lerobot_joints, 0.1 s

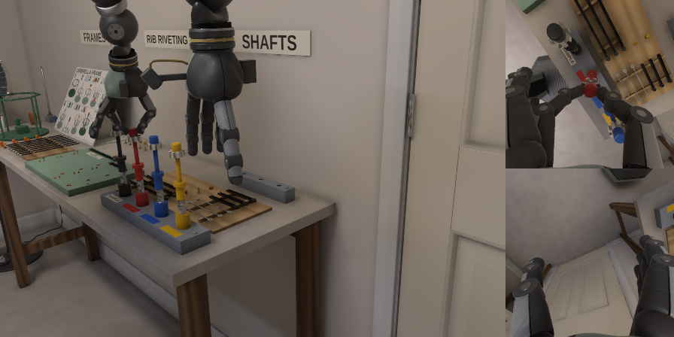R joints -39 133 22 112 -55 21 52, 483 -374 274, 0 0 -100, 0 100 0, 126, tips 0 -75 145, 23 74 147, 0 74 147, -23 74 147. L joints 117 7 -123 120 -67 12 3, 402 97 224, 2 26 -96, 97 -22 -4, 15, tips 0 18 144, 23 -82 143, 0 -15 147, -23 -82 143. Torso joints 834. Base. Camera 325 -989 465, 30 90 -32, 94 -33 -4
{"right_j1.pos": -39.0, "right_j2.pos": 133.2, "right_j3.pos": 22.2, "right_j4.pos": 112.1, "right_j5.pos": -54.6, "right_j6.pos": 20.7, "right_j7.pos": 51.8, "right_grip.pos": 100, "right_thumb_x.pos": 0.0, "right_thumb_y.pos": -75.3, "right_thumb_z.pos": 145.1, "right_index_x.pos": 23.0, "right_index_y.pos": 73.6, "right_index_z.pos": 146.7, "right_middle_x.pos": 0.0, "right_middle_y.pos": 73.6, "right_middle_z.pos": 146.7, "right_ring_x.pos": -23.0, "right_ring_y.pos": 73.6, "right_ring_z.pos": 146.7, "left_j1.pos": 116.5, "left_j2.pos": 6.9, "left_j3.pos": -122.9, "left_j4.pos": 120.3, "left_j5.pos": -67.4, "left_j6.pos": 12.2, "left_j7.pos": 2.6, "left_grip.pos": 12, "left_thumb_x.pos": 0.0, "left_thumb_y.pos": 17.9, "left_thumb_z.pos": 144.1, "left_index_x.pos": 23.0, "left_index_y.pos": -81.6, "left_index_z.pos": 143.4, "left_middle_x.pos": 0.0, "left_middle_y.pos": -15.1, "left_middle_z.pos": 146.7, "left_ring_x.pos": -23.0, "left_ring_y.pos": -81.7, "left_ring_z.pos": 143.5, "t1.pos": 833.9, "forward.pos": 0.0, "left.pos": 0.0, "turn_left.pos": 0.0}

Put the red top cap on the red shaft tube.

{"right_j1.pos": -39.0, "right_j2.pos": 133.2, "right_j3.pos": 22.2, "right_j4.pos": 112.1, "right_j5.pos": -54.6, "right_j6.pos": 20.7, "right_j7.pos": 51.8, "right_grip.pos": 100, "right_thumb_x.pos": 0.0, "right_thumb_y.pos": -75.3, "right_thumb_z.pos": 145.1, "right_index_x.pos": 23.0, "right_index_y.pos": 73.6, "right_index_z.pos": 146.8, "right_middle_x.pos": 0.0, "right_middle_y.pos": 73.6, "right_middle_z.pos": 146.7, "right_ring_x.pos": -23.0, "right_ring_y.pos": 73.6, "right_ring_z.pos": 146.8, "left_j1.pos": 116.6, "left_j2.pos": 7.0, "left_j3.pos": -122.9, "left_j4.pos": 120.4, "left_j5.pos": -67.4, "left_j6.pos": 12.2, "left_j7.pos": 2.6, "left_grip.pos": 0, "left_thumb_x.pos": 0.0, "left_thumb_y.pos": 13.6, "left_thumb_z.pos": 142.5, "left_index_x.pos": 23.0, "left_index_y.pos": -81.4, "left_index_z.pos": 143.4, "left_middle_x.pos": 0.0, "left_middle_y.pos": -8.5, "left_middle_z.pos": 144.3, "left_ring_x.pos": -23.0, "left_ring_y.pos": -80.8, "left_ring_z.pos": 143.9, "t1.pos": 833.9, "forward.pos": 0.2, "left.pos": 0.0, "turn_left.pos": 0.0}
